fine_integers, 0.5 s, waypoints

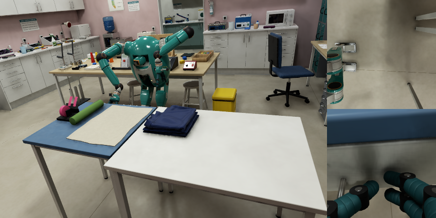R 616 -91 722, 78 0 -63, -1 -100 -1, 5, tips 0 -12 145, 12 11 147, -12 11 147. L 343 274 889, 0 0 -100, 100 1 0, 126, tips 0 75 146, 12 -74 147, -12 -74 147. Base. Camera 2002 1043 1476, -83 -38 -41, -38 92 -10
61633,-9147,72221,-28253,181,-13557,537,0,-1168,14536,1151,1087,14717,-1152,1072,14687,34346,27391,88884,22142,22283,48,12610,0,7515,14594,1151,-7406,14695,-1152,-7415,14689,0,0,0

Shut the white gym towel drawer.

63001,-9180,72241,-28149,249,-13522,687,0,-1219,14602,1152,1204,14737,-1151,1107,14700,34397,27400,88929,22139,22279,51,12564,0,7504,14600,1151,-7396,14702,-1151,-7404,14696,1,-14,0
